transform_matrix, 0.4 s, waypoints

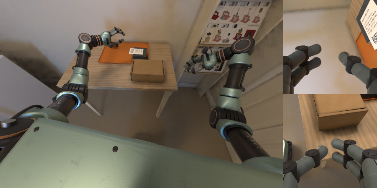R 610 -169 154, 11 69 -72, 99 -5 11, 5, tips 0 -12 145, 12 10 146, -12 10 146. L 763 291 214, 73 -66 -16, -3 21 -98, 26, tips 0 22 146, 12 -21 147, -12 -21 146. Base. Head 12 58. Camera 122 15 562, 52 11 -85, 21 -98 0
right matrix: -0.045 0.992 0.114 0.610 0.724 -0.046 0.688 -0.169 0.688 0.113 -0.717 0.154; gripper: 0.005; thumb: 0.000 -0.012 0.145; index: 0.012 0.010 0.146; middle: -0.012 0.010 0.146
left matrix: -0.683 -0.027 0.730 0.763 -0.718 0.208 -0.664 0.291 -0.134 -0.978 -0.162 0.214; gripper: 0.026; thumb: 0.000 0.022 0.146; index: 0.012 -0.021 0.147; middle: -0.012 -0.021 0.146
base: 0.000 0.000 0.000
head: 0.210 1.012

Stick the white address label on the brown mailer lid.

right matrix: -0.045 0.992 0.115 0.610 0.724 -0.046 0.688 -0.169 0.688 0.114 -0.717 0.096; index: 0.012 0.011 0.147
left matrix: -0.683 -0.027 0.730 0.766 -0.718 0.208 -0.664 0.289 -0.134 -0.978 -0.162 0.142; gripper: 0.027
